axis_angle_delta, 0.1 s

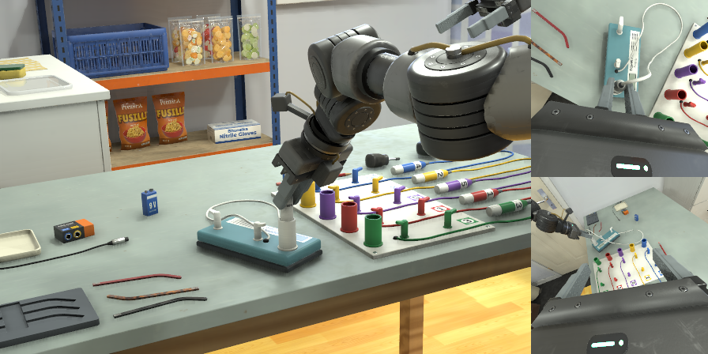R 425 -459 329, 79 41 -46, 45 -89 -3, 110. L 685 -98 114, 48 -34 -81, -57 -82 0, 19. Camera 474 1003 490, 21 -93 -29, -98 -21 -4

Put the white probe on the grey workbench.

right position: 0.0 0.0 0.0
left position: 0.0 0.0 2.9; rotation: -0.65 -0.75 -0.14 0.1; gripper: 1.7
